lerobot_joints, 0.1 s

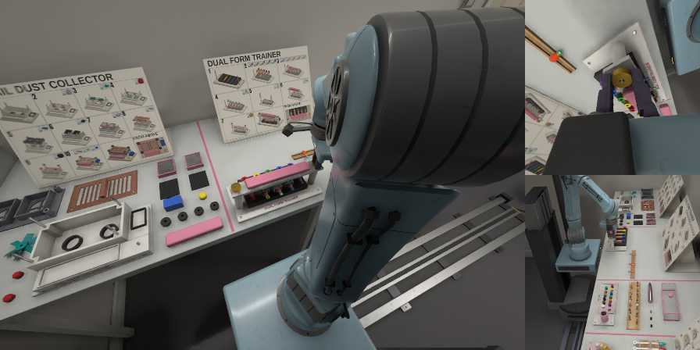R joints 78 -5 46 124 -14 69 58, 334 -150 111, 1 0 -100, -93 37 -1, 24. Torso joints 296. Base. Camera 13 155 501, 61 -26 -75, -38 -92 0
{"j1.pos": 77.7, "j2.pos": -5.3, "j3.pos": 45.7, "j4.pos": 124.3, "j5.pos": -14.5, "j6.pos": 69.4, "j7.pos": 58.2, "grip.pos": 33, "t1.pos": 296.1, "forward.pos": 0.0, "left.pos": 0.0, "turn_left.pos": 0.0}

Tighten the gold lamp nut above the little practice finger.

{"j1.pos": 79.7, "j2.pos": -5.4, "j3.pos": 46.6, "j4.pos": 124.3, "j5.pos": -14.5, "j6.pos": 69.4, "j7.pos": 82.6, "grip.pos": 20, "t1.pos": 296.1, "forward.pos": 0.1, "left.pos": 0.0, "turn_left.pos": 0.0}
